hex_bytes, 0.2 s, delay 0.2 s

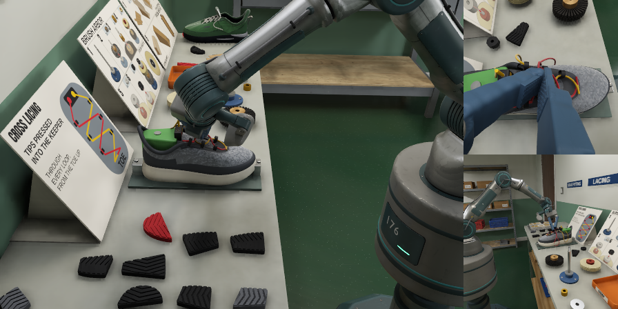R -58 527 916, -5 71 70, 92 30 -24, 0. Base. Camera 1502, 1 54 84, 100 -2 0

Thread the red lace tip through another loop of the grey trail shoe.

80080E7C46D4873912FF8800800800
